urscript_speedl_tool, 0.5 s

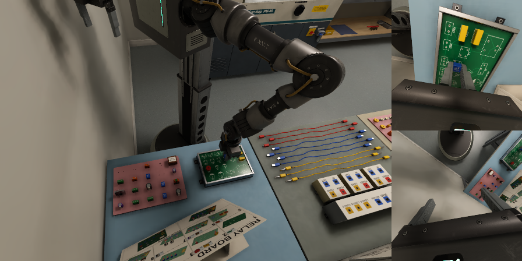R -285 300 625, 0 100 0, 88 0 -47, 110. L 177 755 426, 0 100 0, 24 0 -97, 18. Camera 813, 4 80 60, 100 -5 0

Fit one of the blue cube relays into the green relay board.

speedl(in_tool([0.000, 0.000, 0.000, 0.00, 0.00, 0.00]), a=5) # right
rq_move(0) # right
speedl(in_tool([0.001, -0.001, 0.014, 0.00, 0.00, 0.00]), a=5) # left
rq_move(224) # left
